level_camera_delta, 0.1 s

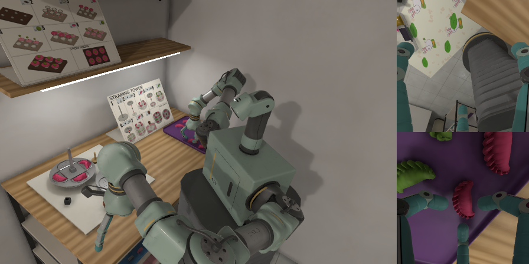R 71 884 1257, 0 100 -1, -61 0 -79, 46, tips 0 -31 133, 26 16 133, -27 16 133. L -129 616 432, 0 100 0, -44 0 90, 142, tips 0 82 147, 71 -41 147, -71 -41 147. Base. Camera 1721, 7 55 83, 99 -13 0

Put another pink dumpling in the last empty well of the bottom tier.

R498514500500500500499t500500500i500500500m500500500 L499500500
